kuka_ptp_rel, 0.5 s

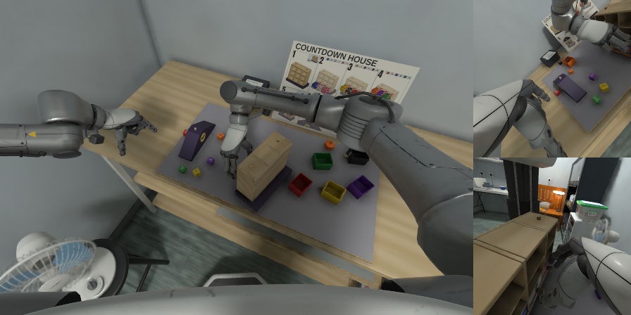R joints 63 23 -70 76 109 -95 -66, 504 -41 70, -29 -32 -90, -74 67 0, 60, tips 12 13 134, 26 88 135, 7 89 136, -11 43 71. L joints 64 80 -96 121 42 -24 45, 574 293 140, 0 0 -100, -78 62 0, 73, tips 9 10 133, 16 -112 134, 7 -46 84, -11 -43 71. Torso joints 800. Base. Head -2 55. Camera 128 0 686, 56 -2 -83, -3 -100 0

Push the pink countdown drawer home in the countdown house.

R: PTP_REL {A1 0.76, A2 -1.55, A3 0.58, A4 -3.49, A5 -0.10, A6 -0.48, A7 -1.05}
R: GRIP(59.7)
R: SET_index({index_x -0.7, index_y -0.1, index_z 1.0})
L: PTP_REL {A1 -0.36, A2 -1.44, A3 0.71, A4 -1.06, A5 -0.38, A6 -0.79, A7 1.16}
L: GRIP(57.4)
L: SET_thumb({thumb_x 2.1, thumb_y -11.8, thumb_z 0.2})
L: SET_index({index_x 0.1, index_y 13.6, index_z 0.9})
L: SET_middle({middle_x 0.2, middle_y -1.3, middle_z -3.1})
